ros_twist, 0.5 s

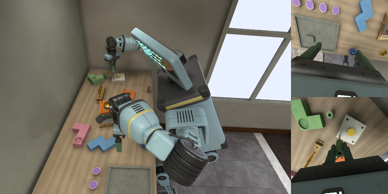R 556 -452 965, 0 1 -100, -64 -77 0, 23. L 365 296 1058, 0 0 -100, 0 -100 0, 110. Base. Camera 275 786 1717, 0 -77 -64, -100 -5 7

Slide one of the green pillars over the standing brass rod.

right_twist: {linear: {x: 0.000, y: 0.000, z: -0.019}, angular: {x: 0.00, y: 0.00, z: 0.00}}
right_gripper: {position: 0.013}
left_twist: {linear: {x: 0.000, y: 0.000, z: 0.000}, angular: {x: 0.00, y: 0.00, z: 0.00}}
left_gripper: {position: 0.110}
cmd_vel: {linear: {x: 0.000, y: 0.000}, angular: {z: 0.000}}
